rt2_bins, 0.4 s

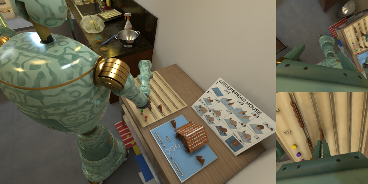R 435 -294 90, 7 -7 -99, 70 -70 10, 6. L 347 223 520, 0 0 -100, 0 -100 0, 110. Base. Camera -335 -433 942, 62 16 -77, 29 -96 3

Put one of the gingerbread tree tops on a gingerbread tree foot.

0 128 128 146 128 128 128 239 128 128 128 128 128 128 0 128 128 128
